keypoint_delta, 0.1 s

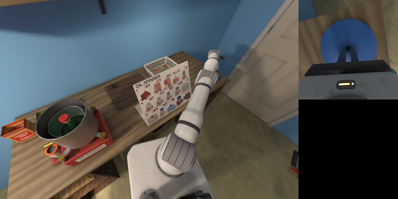R 561 658 794, 32 94 14, 41 0 -91, 14. Base. Camera 689, 0 80 60, 100 0 0

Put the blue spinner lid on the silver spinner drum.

R500499500506501488494501513 B500500500
